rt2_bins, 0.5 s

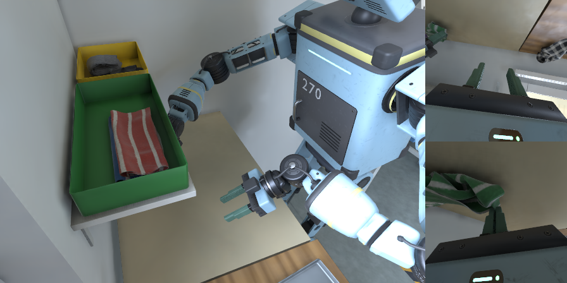R 619 -137 828, 41 28 -87, -77 62 -16, 2. L 475 157 967, 80 -18 -58, 21 98 -1, 49. Base. Camera 669 521 1553, -29 -71 -65, -93 36 1

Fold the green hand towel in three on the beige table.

0 105 138 149 97 112 166 255 128 128 128 128 128 128 141 128 128 128
